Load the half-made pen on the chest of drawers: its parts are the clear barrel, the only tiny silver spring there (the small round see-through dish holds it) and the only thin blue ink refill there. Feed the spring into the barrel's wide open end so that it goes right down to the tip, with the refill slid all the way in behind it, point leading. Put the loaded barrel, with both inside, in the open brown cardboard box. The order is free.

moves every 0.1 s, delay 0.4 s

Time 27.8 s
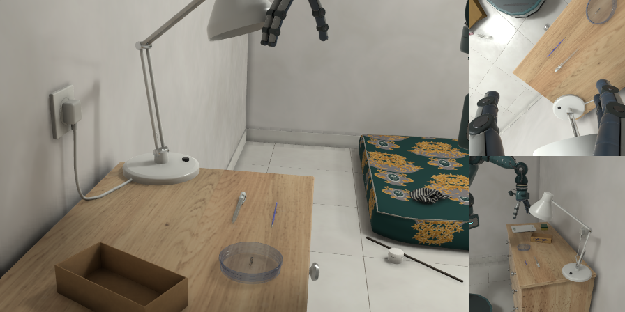C520 R528531488500600500419500441106t500437622i510562623m490562623e580460467

R502499500
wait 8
R502500498t500501500i500499500m500499500
R506502490500497500500t500509500i500491500m500491500
R511504481500493500500t500512500i500488500m500488500
R515506470500489501500t500511500i500489500m500489500
R515508463500484501500t500509499i500490499m500490499
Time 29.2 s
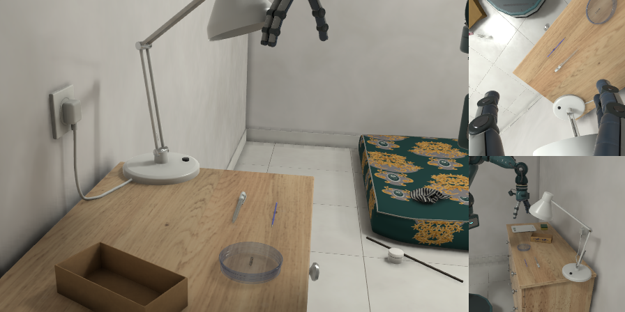C520 R528531488500600500419500441106t500437622i510562623m490562623e580460467

R506510462499477500500t500507499i500490497m500490497
R494512463499471500500t500506499i500489494m500489494
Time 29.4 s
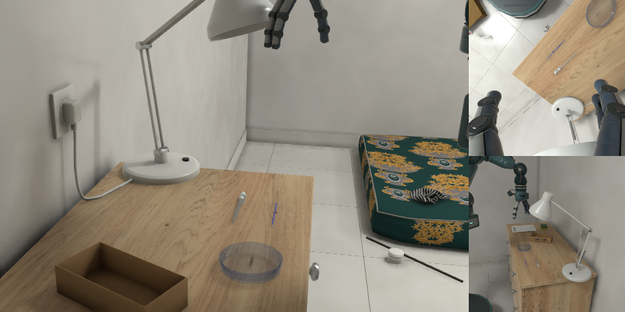C520 R530532484500600500422500437097t500444623i510555624m490555624e582459465

R484513465499467500500t500506499i500487489m500487489
R480513467499465500500t500507496i500488488m500488488
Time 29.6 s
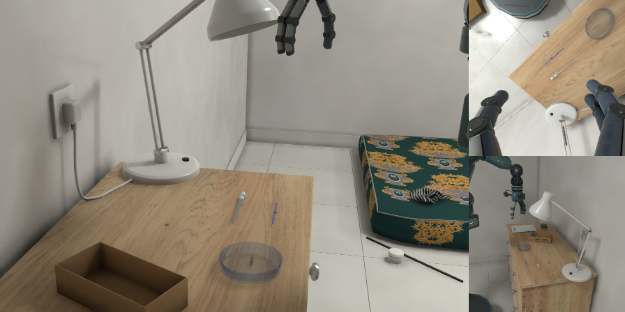C520 R533534474499600500433500425082t500451622i510547623m490547623e586457462

R478514467499465500500t500507493i500489491m500489491
R478514467499466501500t500508490i500490495m500490495
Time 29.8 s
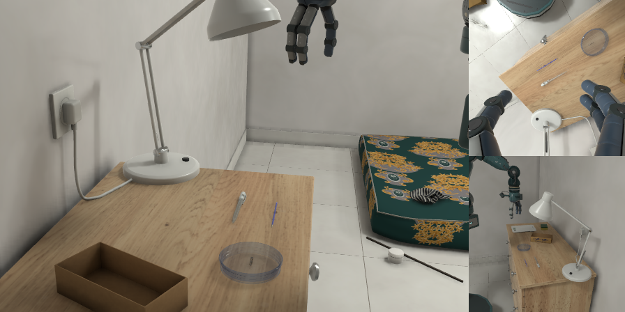C520 R531537466500600500453500412071t500454622i510540620m490540620e585457459

R478513467499466501500t500511489i500490498m500490498
R478513467499465501500t500510492i500488499m500488499
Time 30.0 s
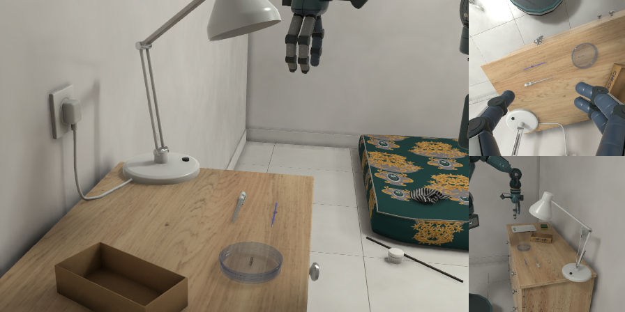C520 R526540459500600499478499403058t500459620i510531612m490531612e580459457

R478513467499465500500t500508496i500488500m500488500
R480513468500467500500t500505499i500489500m500489500
